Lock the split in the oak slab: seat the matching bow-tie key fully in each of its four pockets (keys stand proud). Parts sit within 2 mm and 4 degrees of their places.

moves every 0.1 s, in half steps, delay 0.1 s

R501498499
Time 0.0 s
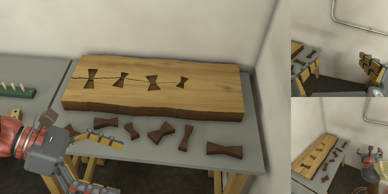C547 R482637323592538489498475403132e423547248

B503499500
B510495500
R501498499 B520490500
B530485500
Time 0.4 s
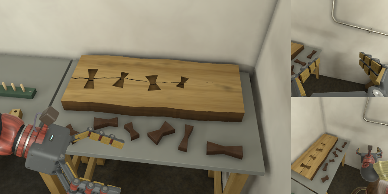C547 R483636324592538489498476403132e424547250

B538482499
B543480499
B545479499
B545479500
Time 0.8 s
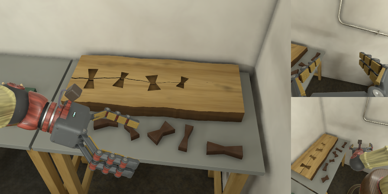C547 R492637341592538489498475403132e431547264

B541480500
B535483500
B526487499
B517492500
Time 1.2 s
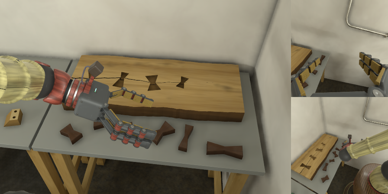C547 R500637357592538489498475403132e440547280

hold
hold
hold
hold
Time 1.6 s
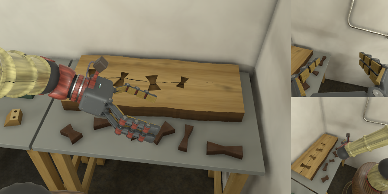C547 R501637359592538489498476403132e442547283

hold
hold
hold
hold
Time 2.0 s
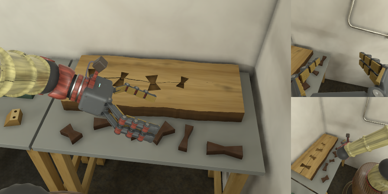C547 R501637359592538489498475403132e442547284

hold
hold
R519508507501500504460
R540522515504502510460
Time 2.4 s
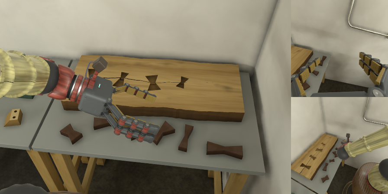C547 R502637359592538489498476403132e442547284

R565538525506504519460
R583550532511504527500
R594556539515504538500
R599558540518506546460e515492549
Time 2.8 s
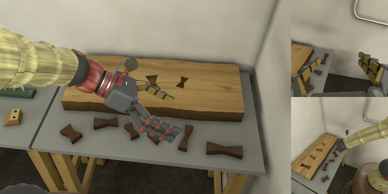C547 R516646365584553488498480402125e441547291

R599558540519508550460e528494558
R597556539520508552460
R590552537519510550460
R585548534516510548460e580500576
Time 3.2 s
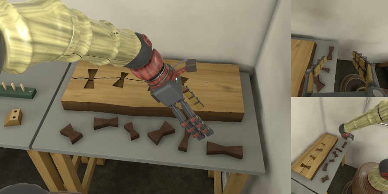C547 R536658374559580492497492400090e448546304

R579550534515510546461
R576552531513510545500
R574560531511512542500
R569570529509512540500
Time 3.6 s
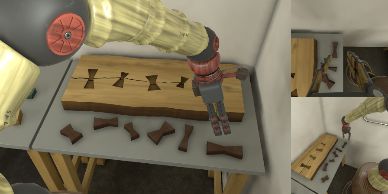C547 R552670381529596496490499401054e467547320

R561580526509510537500
R547588519507508531500
R531592513506506524500
R512578505504504513500
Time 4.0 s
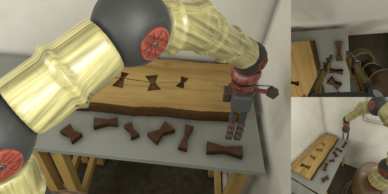C547 R564687386503600499483499401047e490558332

R501554499
R494530497
R494516497
Re497530500
